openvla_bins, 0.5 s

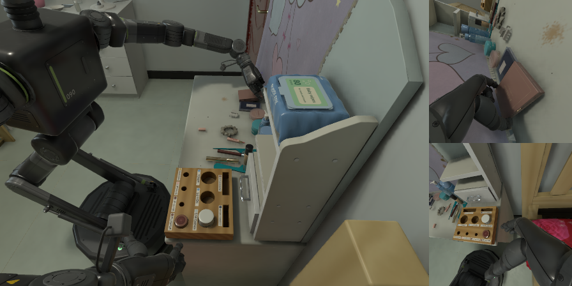R -127 202 469, -27 -8 96, 86 42 28, 96, tips 15 -12 123, 21 106 124, 4 106 125, -13 107 122, -28 104 102. L 212 -247 1109, 58 56 59, -3 -71 71, 52, tips 15 -4 124, 15 -99 126, 6 -43 71, -10 -40 63, -21 -39 57. Base. Camera 639, 0 -71 -71

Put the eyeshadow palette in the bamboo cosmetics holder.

128 128 128 128 128 128 255 128 128 128 128 128 128 128 128 128 128 128 128 128 128 128 112 106 106 127 119 137 98 128 128 128 128 128 128 128 128 127 128 127 127 128 127 127 128 128 128
